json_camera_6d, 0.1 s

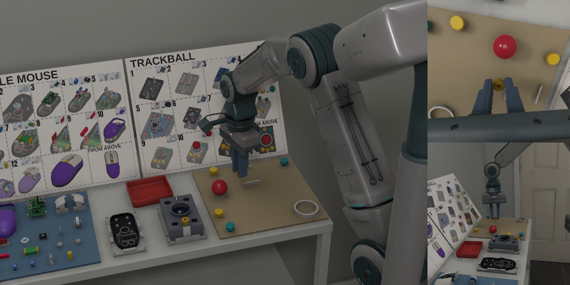R 62 63 1689, 2 85 53, -48 -46 74, 17. Camera 1857, -2 -84 -54
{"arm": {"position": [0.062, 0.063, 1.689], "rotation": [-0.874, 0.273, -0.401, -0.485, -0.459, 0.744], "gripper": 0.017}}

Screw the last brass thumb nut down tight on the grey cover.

{"arm": {"position": [0.030, 0.069, 1.675], "rotation": [-0.675, 0.405, -0.616, -0.737, -0.356, 0.574], "gripper": 0.000}}
